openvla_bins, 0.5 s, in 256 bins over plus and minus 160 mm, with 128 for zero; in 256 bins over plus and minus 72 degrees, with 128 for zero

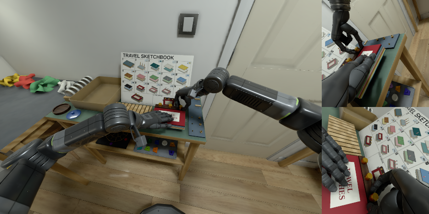R 106 -1 557, -4 73 68, -65 -54 54, 22, tips 15 28 124, 23 66 126, 6 66 126, -10 40 66, -22 39 60. L -25 117 499, 10 67 74, -77 52 -37, 30, tips 56 -104 75, 27 -143 96, 4 -154 102, -18 -145 98, -40 -123 85. Base. Head 4 33. Camera 1258, -1 -73 -68

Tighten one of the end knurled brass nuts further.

129 128 128 129 106 108 59 128 128 128 128 128 128 128 128 128 128 128 128 128 128 128 128 128 128 128 128 128 39 128 128 128 128 128 128 128 126 127 128 128 128 128 128 128 128 128 128 128 128
